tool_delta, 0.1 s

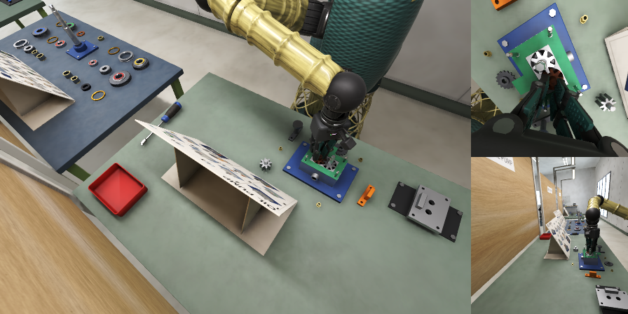R 209 593 376, 0 100 0, -99 0 -14, 13. Base. Camera 674, -7 85 52, 100 8 0

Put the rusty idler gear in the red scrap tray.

R500500490500500500487 B500500500
